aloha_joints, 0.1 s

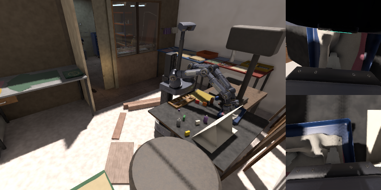R joints -23 81 -44 50 29 40 -5, 721 -114 827, 35 0 -94, 1 -100 0, 0. L joints -22 82 -21 45 -8 39 -66, 720 19 826, 39 0 -92, -92 -1 -39, 0. Torso joints 546. Base. Camera 989 -1538 1759, -64 58 -51, 67 74 0
[-0.393, 1.427, -0.370, 0.777, -0.143, 0.685, -1.145, 0.00, -0.393, 1.412, -0.765, 0.872, 0.508, 0.699, -0.086, 0.00, 0.546, 0.000, 0.000, 0.000]

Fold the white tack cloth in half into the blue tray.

[-0.390, 1.430, -0.370, 0.776, -0.144, 0.680, -1.145, 0.00, -0.394, 1.415, -0.764, 0.875, 0.508, 0.692, -0.086, 0.00, 0.546, 0.000, 0.000, 0.000]
